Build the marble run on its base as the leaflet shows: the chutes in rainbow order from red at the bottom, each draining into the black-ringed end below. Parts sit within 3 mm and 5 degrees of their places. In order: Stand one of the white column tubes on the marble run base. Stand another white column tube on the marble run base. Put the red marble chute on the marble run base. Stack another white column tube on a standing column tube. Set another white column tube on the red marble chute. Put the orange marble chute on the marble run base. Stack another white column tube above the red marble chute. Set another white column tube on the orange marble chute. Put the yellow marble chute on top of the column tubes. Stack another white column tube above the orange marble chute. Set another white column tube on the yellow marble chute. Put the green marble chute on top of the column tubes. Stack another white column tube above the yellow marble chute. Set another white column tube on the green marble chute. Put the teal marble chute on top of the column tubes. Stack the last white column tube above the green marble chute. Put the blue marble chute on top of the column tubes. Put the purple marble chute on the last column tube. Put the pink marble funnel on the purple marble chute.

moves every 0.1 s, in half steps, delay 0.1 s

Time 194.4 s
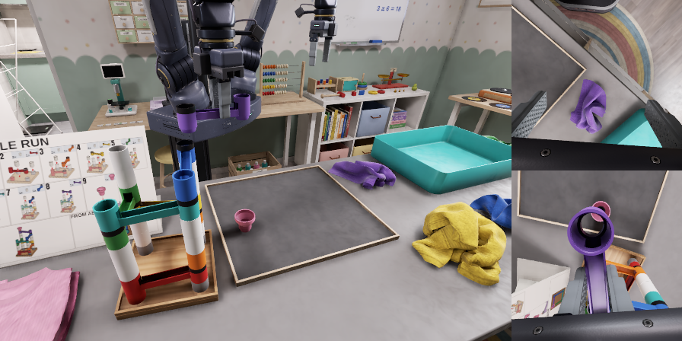C530 R478544386500600500557500418020e440466444 L554532498500600500555500583110e523461562

R408500454500538500500
R410500455499536502500
R417502460499532502500
R437510469499524502500
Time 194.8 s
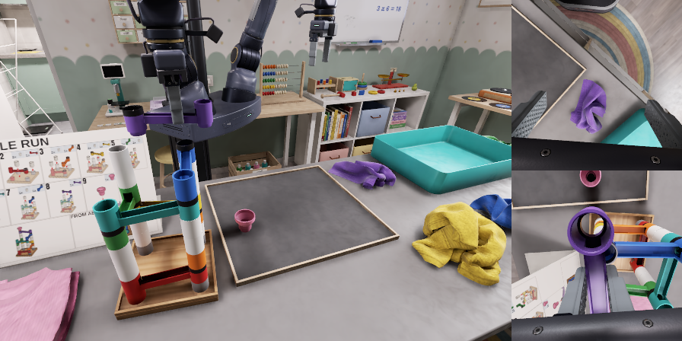C530 R457543377500600500533500405020e436466443 L554532498500600500555500583110e523461562

R461518480500516500500
R483514488
R498504495499502502500
hold
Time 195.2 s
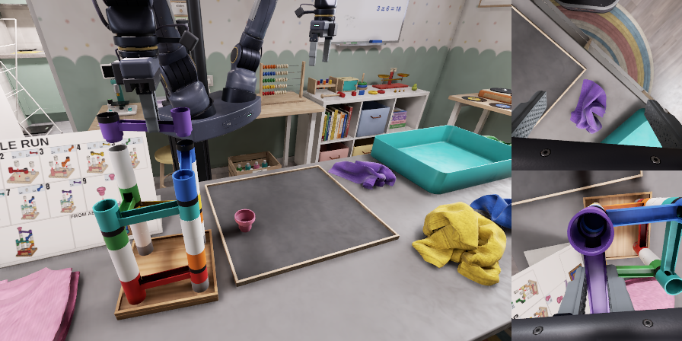C530 R449546373500600500523500403020e435467442 L554532498500600500555500583110e523461562

hold
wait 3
R505500498
hold
R503500497
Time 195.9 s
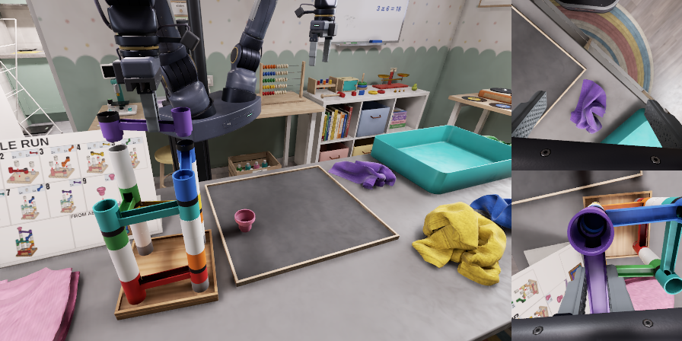C530 R450546373500600500523500403020e435467442 L554532498500600500555500583110e523461562

hold
hold
R503514497
R503528497
R501528496
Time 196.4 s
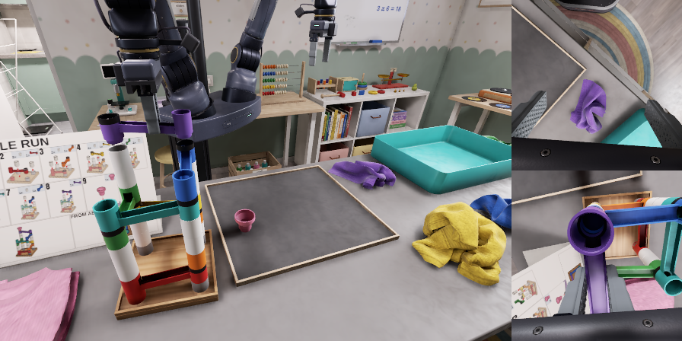C530 R450548373500600500523500403020e435467441 L554532498500600500555500583110e523461562

R501520498
R503516499
R503514499e469486521
R503508499
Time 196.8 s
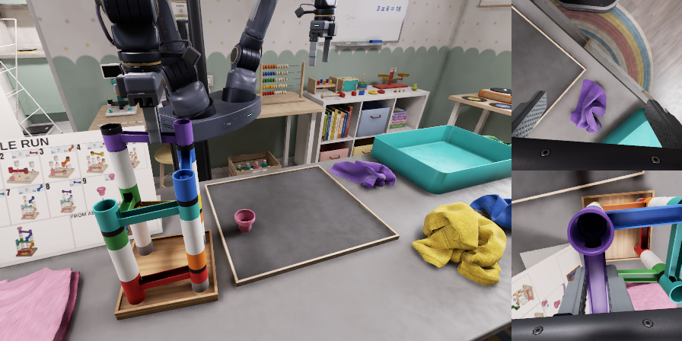C530 R450552372500600500523500403020e436468440 L554532498500600500555500583110e523461562

hold
hold
R504502499500500500515
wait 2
R503502497
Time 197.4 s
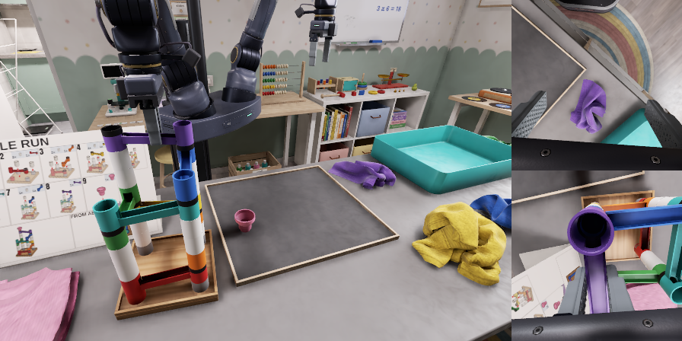C530 R450552373500600500523500403020e434468440 L554532498500600500555500583110e523461562

hold
hold
R503498499
R503478499
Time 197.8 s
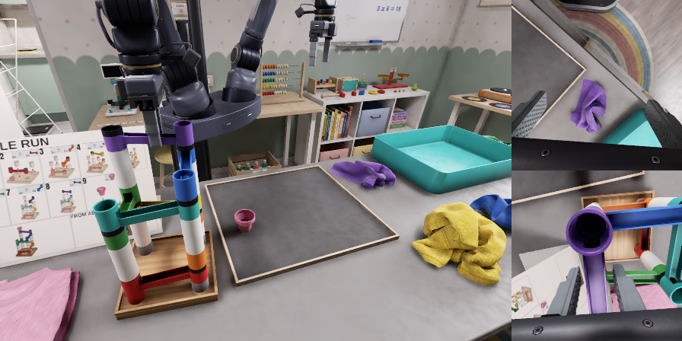C530 R450553372500600500523500403035e435468439 L554532498500600500555500583110e523461562

R504452499
R514430503
R529420508500498500537
R558446523500496500500
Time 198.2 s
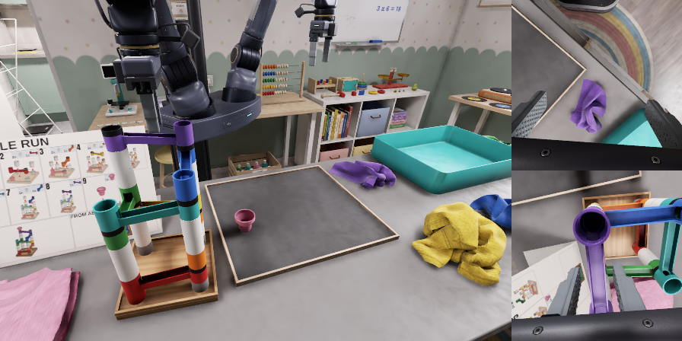C530 R451543373500600500523500403035e434467442 L554532498500600500555500583110e523461562

R582484532502494501500
R586528533502492501500
R577558530500492500500
R563576525500492500500
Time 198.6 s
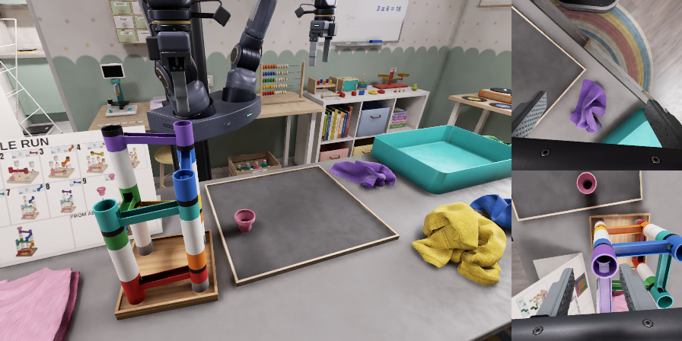C530 R465538379500600500527500404057e436466444 L554532498500600500555500583110e523461562

R555584520500492500500
R553588519500492500500
R553588519500492500500
R553588519500494500500
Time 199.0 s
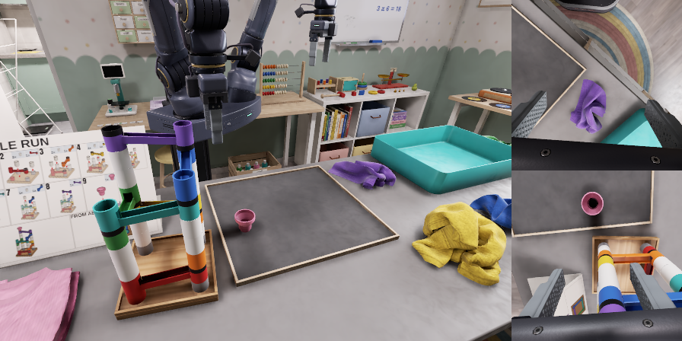C530 R479558385500600500534500406072e444469439 L554532498500600500555500583110e523461562

R553590519500494500500
R545590516500492500500
R538594513500492500500
R527596508498492499500
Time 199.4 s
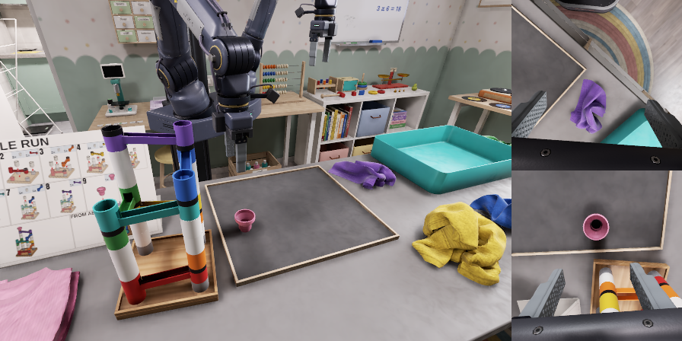C530 R488576390500600501538501408072e452474434 L554532498500600500555500583110e523461562

R518600504498492499500e503520480
R508602501500492500500
R505598498501494498500
R503578497500496500500
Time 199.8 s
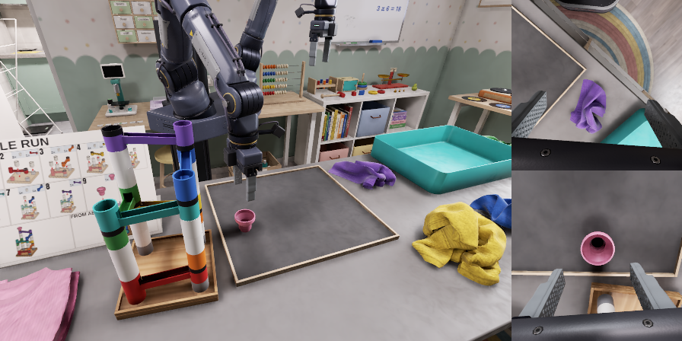C530 R492600391500600500544500410072e461487425 L554532498500600500555500583110e523461563

R503554499
R503528497
hold
hold
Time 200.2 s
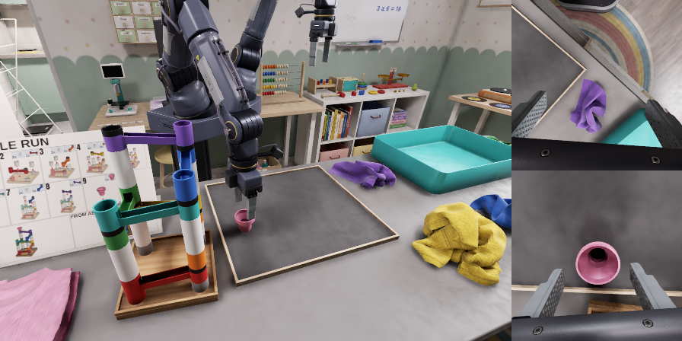C530 R492610391500600500545500411072e464492422 L554532498500600500555500583110e523461563

R503502499
R503506499
R503522497
R504538495
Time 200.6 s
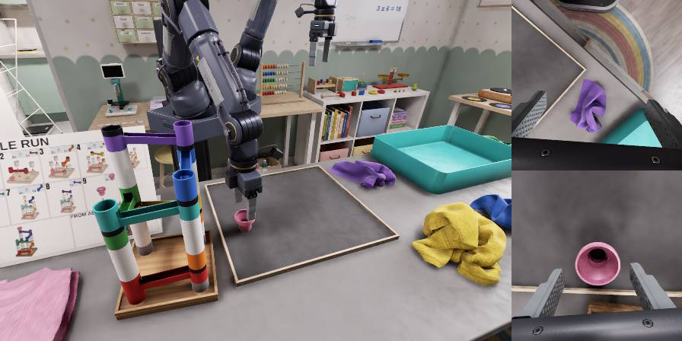C530 R492611391500600500545500411072e464492422 L554532498500600500555500583110e523461562

R503544497
R503542497
R503528497
R503514497
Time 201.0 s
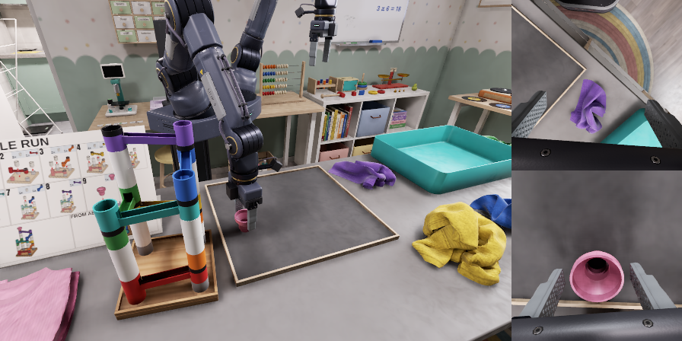C530 R492619391500600500545501411072e466498420 L554532498500600500555500583110e523461562

hold
R503504499
R503504499500498500478
hold
R503504497500500500500
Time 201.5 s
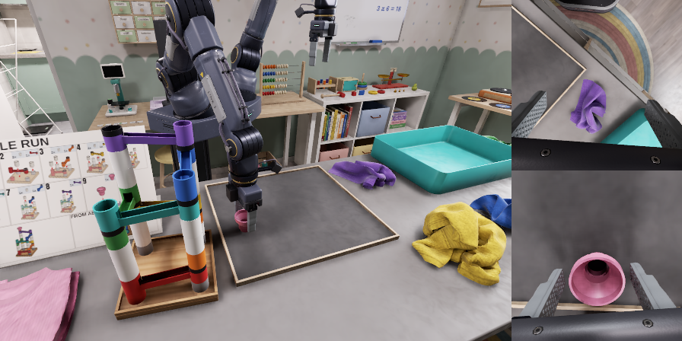C530 R492620391500600500546500411072e467499419 L554532498500600500555500583110e523461563

hold
hold
hold
hold
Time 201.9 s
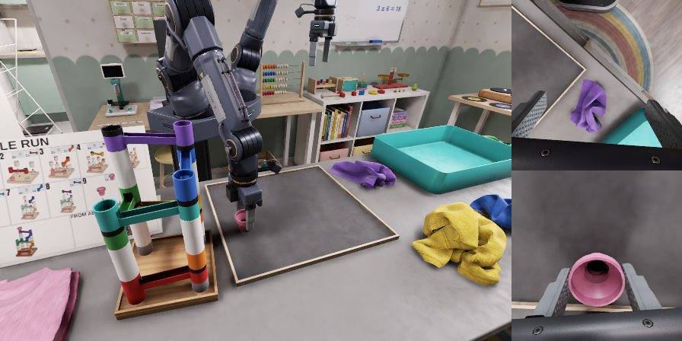C530 R492620391500600500546500411055e467499419 L554532498500600500555500583110e523461562

R503502499500500500495
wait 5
R503504497
hold
hold
R503480497
R503452497
R501424498
